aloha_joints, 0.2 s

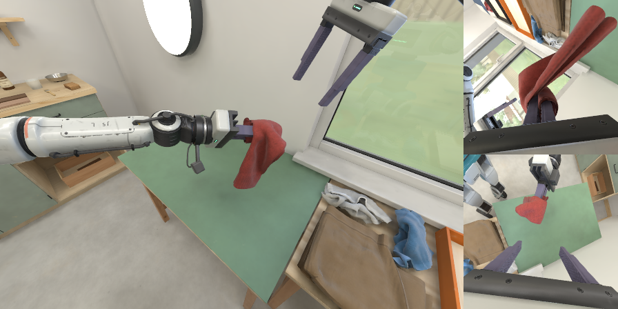R joints 109 31 -72 60 -79 105 -79, 577 -197 482, 15 29 -95, 90 36 25, 100. L joints 94 34 -102 100 -20 9 163, 527 -102 376, 27 -94 -23, 53 34 -78, 4. Torso joints 393. Base. Head 0 41. Camera 154 0 630, 75 0 -66, 0 -100 0
[1.633, 0.596, -1.779, 1.746, -0.352, 0.157, 2.836, 0.03, 1.894, 0.548, -1.262, 1.041, -1.383, 1.831, -1.371, 0.78, 0.393, 0.000, 0.000, 0.000, 0.001, 0.720]

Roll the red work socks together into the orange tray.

[1.677, 0.590, -1.830, 1.727, -0.022, 0.182, 2.788, 0.00, 1.901, 0.540, -1.262, 1.027, -1.383, 1.838, -1.375, 0.78, 0.389, 0.000, 0.000, 0.000, 0.001, 0.720]
